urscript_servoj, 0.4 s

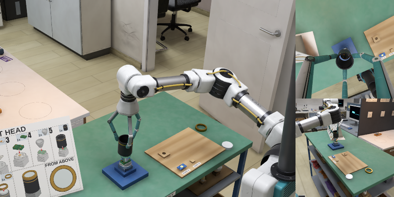R joints 110 10 -87 84 100 -97 -136, 625 73 178, 6 -1 -100, -86 -50 -5, 52, tips 0 -33 199, 29 17 199, -27 16 199. Torso joints 287. Base. Camera -357 993 1170, 59 -62 -51, -71 -71 4
servoj([1.9161, 0.1714, -1.5144, 1.4593, 1.7485, -1.6920, -2.3670])
rq_move(179)
set_thumb([0.000, -0.033, 0.199])
set_index([0.029, 0.017, 0.199])
set_middle([-0.027, 0.016, 0.199])
set_torso([0.287])
set_base([0.000, 0.000, 0.0000])

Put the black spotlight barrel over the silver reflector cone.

servoj([1.8991, 0.1702, -1.5268, 1.4632, 1.7355, -1.6863, -2.3657])
rq_move(200)
set_thumb([0.000, -0.017, 0.195])
set_index([0.005, 0.003, 0.192])
set_middle([-0.004, 0.003, 0.192])
set_base([0.000, 0.000, -0.0002])
